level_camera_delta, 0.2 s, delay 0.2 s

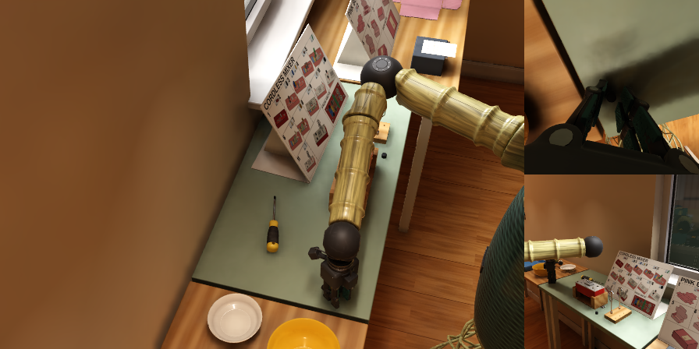R 141 1370 823, 1 100 0, 79 -1 61, 26. Base. Camera 1393, -3 74 67, 100 4 0

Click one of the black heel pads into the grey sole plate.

R499506501500500500500 B500500500
